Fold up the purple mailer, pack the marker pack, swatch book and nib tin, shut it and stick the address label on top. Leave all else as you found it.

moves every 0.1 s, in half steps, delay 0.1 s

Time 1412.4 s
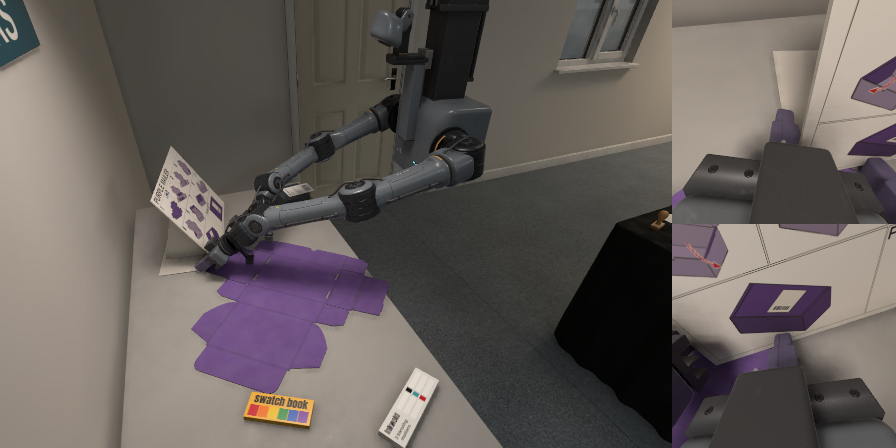C533 R407686499429570496492498600000e489625574 L395686471424565503504500600000e518616456

hold
R502508478
R501508477
hold
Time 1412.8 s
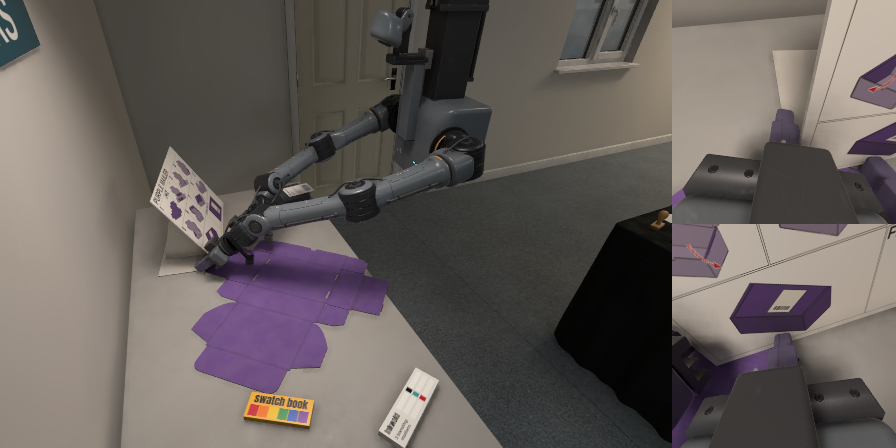C533 R406686499429570496493498600000e489625573 L395686471424565503504500600000e518616456

hold
hold
R501508477
R500508475
hold
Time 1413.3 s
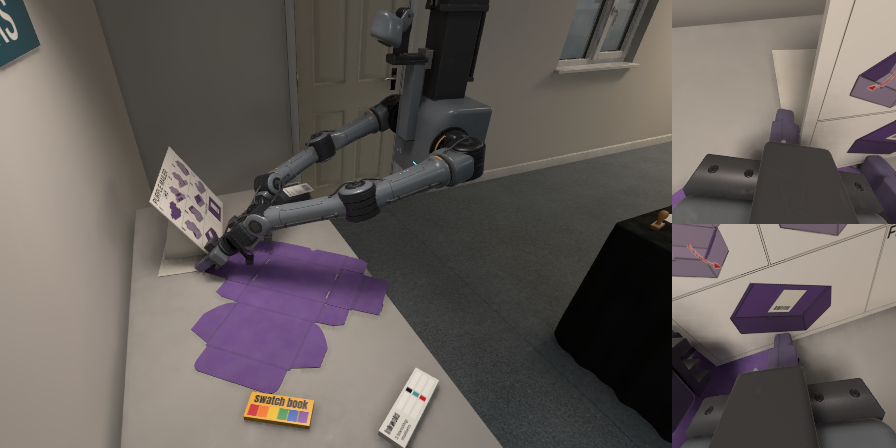C533 R406686499429570496493498600000e489624572 L395686470424565503504500600000e518616456

hold
hold
R503508476
R502508474
hold
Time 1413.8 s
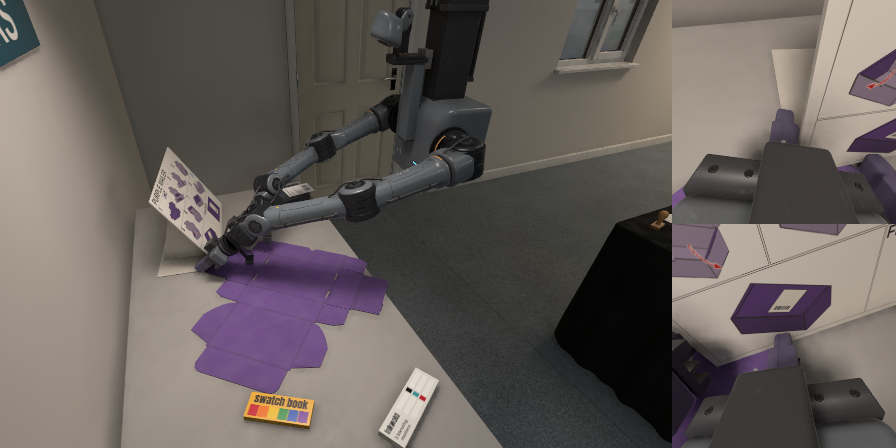C533 R406686498429570496493498600000e490624571 L395686470424565503504500600000e518616456

hold
R503510480
hold
hold
